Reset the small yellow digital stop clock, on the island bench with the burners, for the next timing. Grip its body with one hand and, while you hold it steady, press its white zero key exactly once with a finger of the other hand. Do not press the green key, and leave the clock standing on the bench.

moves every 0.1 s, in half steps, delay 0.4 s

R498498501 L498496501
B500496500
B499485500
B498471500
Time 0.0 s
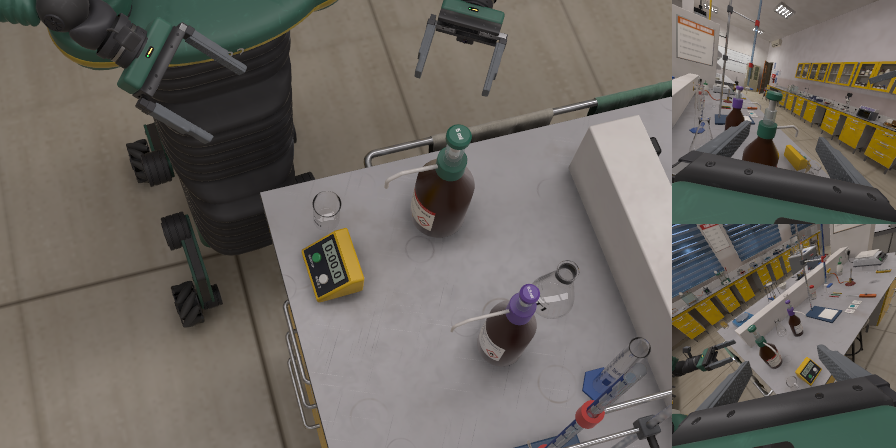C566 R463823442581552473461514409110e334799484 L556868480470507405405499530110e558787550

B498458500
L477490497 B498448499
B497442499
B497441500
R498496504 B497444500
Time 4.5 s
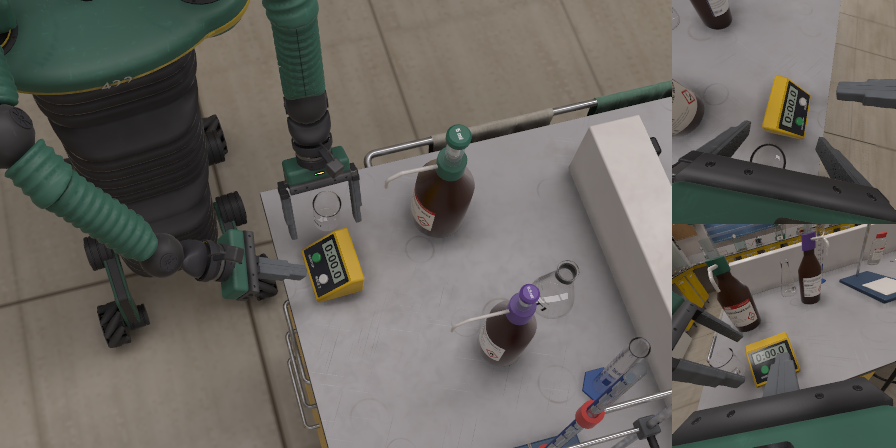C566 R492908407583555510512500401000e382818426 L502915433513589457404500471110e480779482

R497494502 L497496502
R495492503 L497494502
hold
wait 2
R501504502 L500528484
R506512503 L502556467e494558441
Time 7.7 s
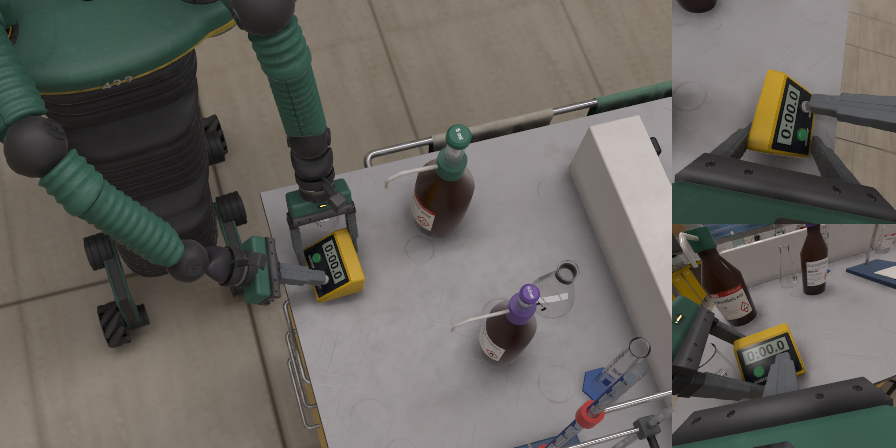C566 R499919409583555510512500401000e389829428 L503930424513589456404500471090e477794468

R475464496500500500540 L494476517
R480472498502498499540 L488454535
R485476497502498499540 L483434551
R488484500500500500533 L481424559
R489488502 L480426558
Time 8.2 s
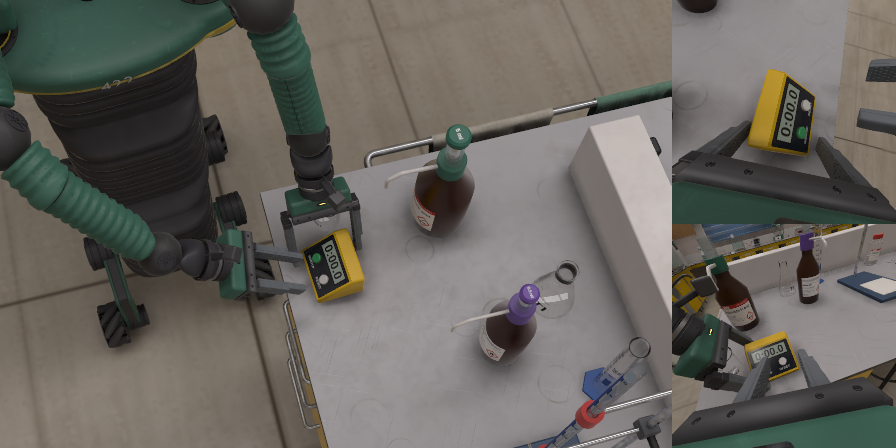C566 R490907407583555509511500401062e380817425 L502928426513589456404500471110e476792469

R494492501 L485442546
L489462529
L493480516
hold
hold
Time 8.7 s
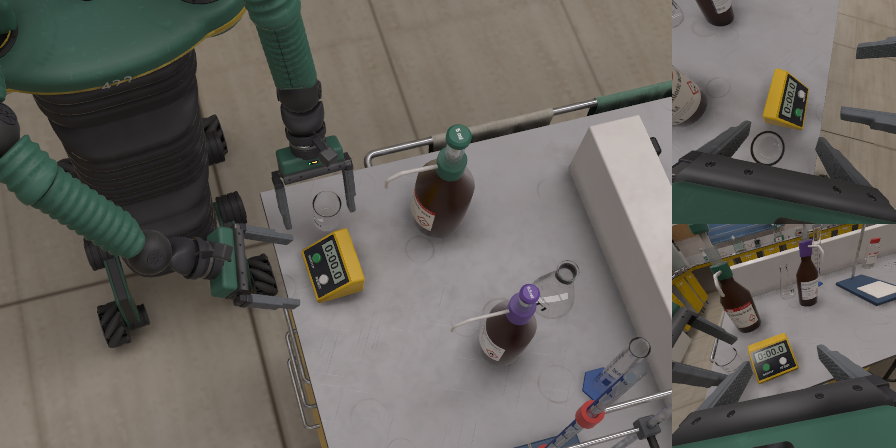C566 R487903406583555509511500401110e378814425 L498911439513589456404500471110e472775481

hold
hold
hold
hold
hold
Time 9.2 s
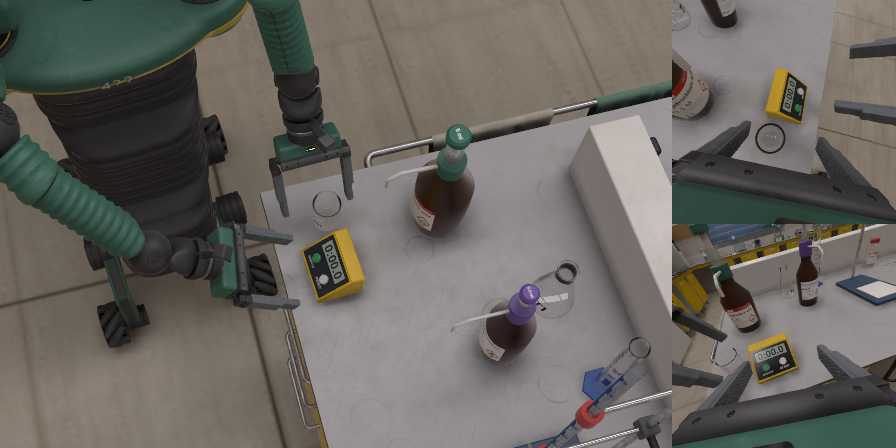C566 R487904406583555509511500401110e378814425 L498909441513589456404500471110e471773484

hold
hold
hold
hold
hold
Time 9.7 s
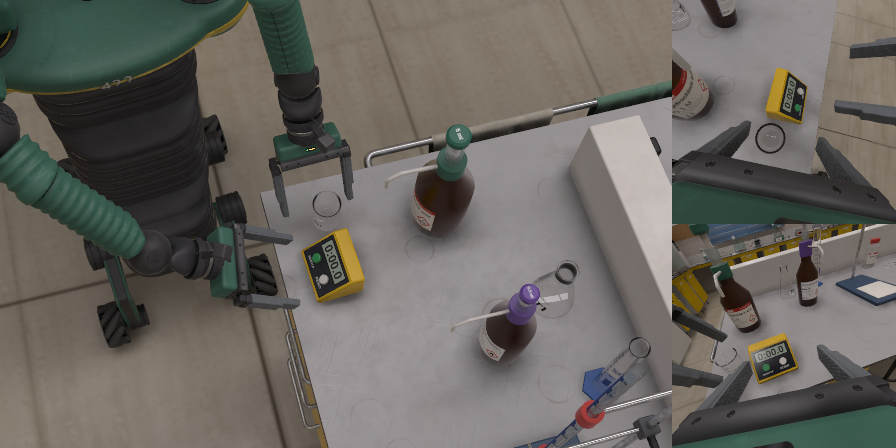C566 R487904406583555509511500401110e378814425 L498909441513589456404500471110e471773484

done
